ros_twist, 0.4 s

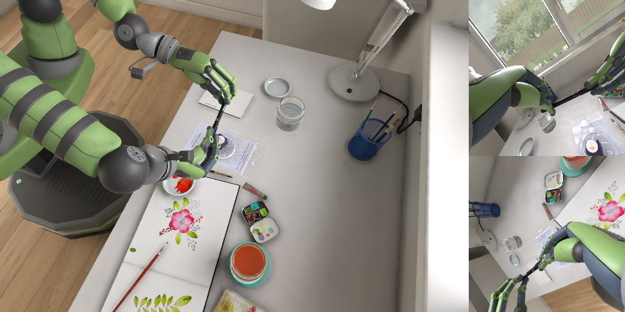R 729 -43 174, 0 97 -26, 42 -23 -88, 3, tips 17 36 146, 24 54 144, 7 53 146. L 723 64 180, 58 1 -82, -82 3 -58, 7, tips 16 -34 147, 23 -55 145, 7 -55 144. Camera 900 -380 741, -15 46 -87, 95 32 1

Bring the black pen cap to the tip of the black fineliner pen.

right_twist: {linear: {x: 0.000, y: 0.005, z: 0.000}, angular: {x: 0.00, y: 0.00, z: 0.00}}
right_gripper: {position: 0.000}
right_thumb: {thumb_x: 0.000, thumb_y: 0.000, thumb_z: 0.000}
right_index: {index_x: 0.000, index_y: 0.000, index_z: 0.000}
right_middle: {middle_x: 0.000, middle_y: 0.000, middle_z: 0.000}
left_twist: {linear: {x: 0.000, y: 0.000, z: 0.000}, angular: {x: 0.00, y: 0.00, z: 0.00}}
left_gripper: {position: 0.000}
left_thumb: {thumb_x: 0.000, thumb_y: 0.000, thumb_z: 0.000}
left_index: {index_x: 0.000, index_y: 0.000, index_z: 0.000}
left_middle: {middle_x: 0.000, middle_y: 0.000, middle_z: 0.000}
